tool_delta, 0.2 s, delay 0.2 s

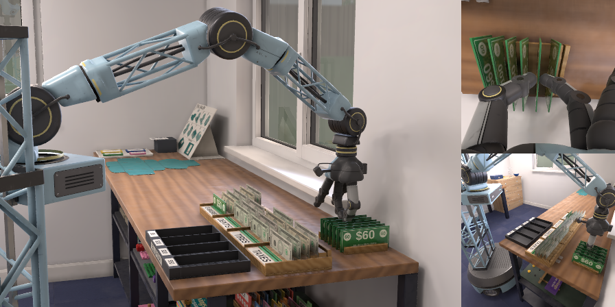R 330 459 1769, 0 100 0, -30 0 96, 4, tips 0 -15 175, 30 123 159, 0 13 177, -30 125 157. Base. Camera 539, 0 15 99, 100 0 0

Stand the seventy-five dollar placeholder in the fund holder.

R500499502500500500496t500504501i500502498m500496501r500500500 B500500500
